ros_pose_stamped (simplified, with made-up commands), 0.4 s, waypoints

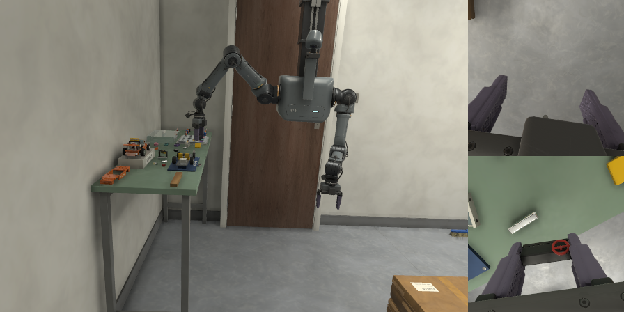R 125 -643 945, 0 0 -100, -96 28 0, 53. L 451 108 683, 0 0 -100, 0 -100 0, 94. Base. Camera 2021 -332 1325, -97 -4 -25, -6 100 5
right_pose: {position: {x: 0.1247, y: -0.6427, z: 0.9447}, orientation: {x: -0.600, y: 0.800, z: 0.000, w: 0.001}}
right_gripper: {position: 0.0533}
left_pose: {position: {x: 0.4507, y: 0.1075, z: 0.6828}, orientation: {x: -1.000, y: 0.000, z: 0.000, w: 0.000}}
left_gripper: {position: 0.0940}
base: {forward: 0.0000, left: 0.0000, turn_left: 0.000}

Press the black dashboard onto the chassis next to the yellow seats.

right_pose: {position: {x: 0.1959, y: -0.6505, z: 0.9537}, orientation: {x: -0.786, y: 0.618, z: 0.001, w: 0.000}}
right_gripper: {position: 0.0434}
left_pose: {position: {x: 0.4504, y: 0.1079, z: 0.6827}, orientation: {x: -1.000, y: 0.000, z: 0.000, w: 0.000}}
